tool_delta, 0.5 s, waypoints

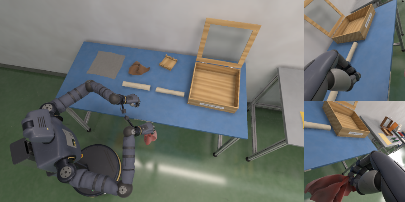R -67 1254 443, 10 99 11, 89 -14 44, 0, tips 15 44 122, 23 55 125, 3 53 124, -12 49 122, -27 51 109. L -156 1254 625, 14 99 2, -89 14 -44, 0, tips 22 -50 121, 16 -56 127, 5 -45 122, -12 -51 122, -28 -53 109. Base. Camera 2341, -3 88 47, 100 4 0

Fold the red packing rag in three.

R500500500500500500500t503521490i497485493m501494497r500500500l500500500 L500500500t497484491i504520492m499501499r500500500l500500500 B507501683
